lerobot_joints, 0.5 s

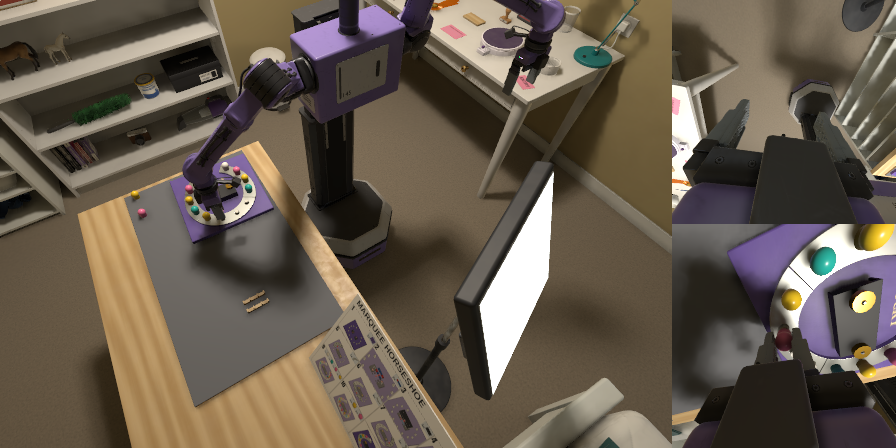R joints 132 20 -67 118 76 -50 -2, 188 -596 72, 0 0 -100, -98 22 0, 24. L joints 160 -16 -37 105 49 -82 -19, 439 390 307, 0 0 -100, 0 -100 0, 94. Torso joints 736. Base. Camera 1023 -631 1060, -49 28 -83, 53 85 -3
{"right_j1.pos": 131.6, "right_j2.pos": 20.4, "right_j3.pos": -67.4, "right_j4.pos": 117.8, "right_j5.pos": 75.5, "right_j6.pos": -50.2, "right_j7.pos": -1.8, "right_grip.pos": 26, "left_j1.pos": 159.8, "left_j2.pos": -15.7, "left_j3.pos": -36.6, "left_j4.pos": 105.1, "left_j5.pos": 49.5, "left_j6.pos": -81.9, "left_j7.pos": -18.5, "left_grip.pos": 100, "t1.pos": 735.7, "forward.pos": 0.0, "left.pos": 0.0, "turn_left.pos": 0.0}

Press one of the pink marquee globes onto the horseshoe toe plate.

{"right_j1.pos": 131.5, "right_j2.pos": 20.9, "right_j3.pos": -67.0, "right_j4.pos": 117.5, "right_j5.pos": 75.7, "right_j6.pos": -49.6, "right_j7.pos": -2.2, "right_grip.pos": 1, "left_j1.pos": 159.8, "left_j2.pos": -15.7, "left_j3.pos": -36.6, "left_j4.pos": 105.1, "left_j5.pos": 49.4, "left_j6.pos": -81.9, "left_j7.pos": -18.5, "left_grip.pos": 100, "t1.pos": 735.8, "forward.pos": -0.1, "left.pos": 0.0, "turn_left.pos": 0.0}
